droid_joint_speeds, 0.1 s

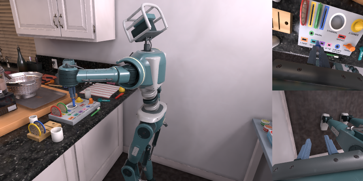R joints 2 26 -113 24 29 20 -112, 3 -334 478, -8 26 -96, -21 94 28, 40. L joints 101 58 -100 110 -85 88 52, 431 264 1073, 0 0 -100, 3 -100 0, 9. Torso joints 485. Base. Camera -352 1055 1529, 36 -86 -37, -92 -40 2

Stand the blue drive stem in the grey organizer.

[0.02, 0.07, 0.05, 0.14, 0.01, -0.06, -0.07, 0.63, 0.09, -0.53, -0.11, 0.14, 0.08, -0.16, 0.64, 0.95, -0.008, 0.000, 0.000, 0.00]
